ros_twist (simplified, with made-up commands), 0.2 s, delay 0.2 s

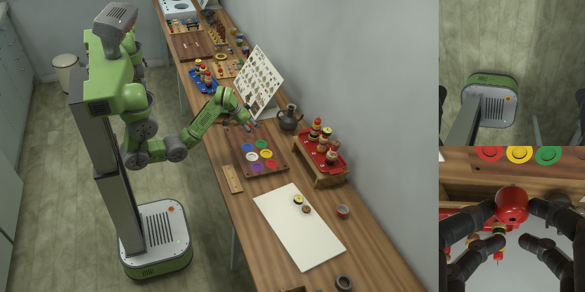R 565 -137 1136, 57 7 -82, -12 99 0, 26, tips 18 -21 146, 18 22 147, -18 14 145, -18 -14 144. L 95 750 1009, 0 0 -100, 100 10 0, 126, tips 18 74 147, 18 -74 147, -18 -74 147, -18 74 147. Base. Camera 108 -1182 2141, 20 68 -71, 96 -28 0

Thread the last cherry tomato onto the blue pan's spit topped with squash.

right_twist: {linear: {x: 0.001, y: 0.002, z: 0.000}, angular: {x: 0.00, y: 0.00, z: 0.00}}
right_gripper: {position: 0.012}
right_thumb: {thumb_x: 0.000, thumb_y: 0.000, thumb_z: 0.000}
right_index: {index_x: 0.000, index_y: 0.000, index_z: 0.000}
right_middle: {middle_x: 0.000, middle_y: 0.000, middle_z: 0.000}
right_ring: {ring_x: 0.000, ring_y: 0.000, ring_z: 0.000}
left_twist: {linear: {x: 0.002, y: 0.002, z: -0.001}, angular: {x: 0.00, y: 0.00, z: 0.00}}
left_gripper: {position: 0.126}
left_thumb: {thumb_x: 0.000, thumb_y: 0.000, thumb_z: 0.000}
left_index: {index_x: 0.000, index_y: 0.000, index_z: 0.000}
left_middle: {middle_x: 0.000, middle_y: 0.000, middle_z: 0.000}
left_ring: {ring_x: 0.000, ring_y: 0.000, ring_z: 0.000}
cmd_vel: {linear: {x: -0.003, y: 0.231}, angular: {z: 0.01}}
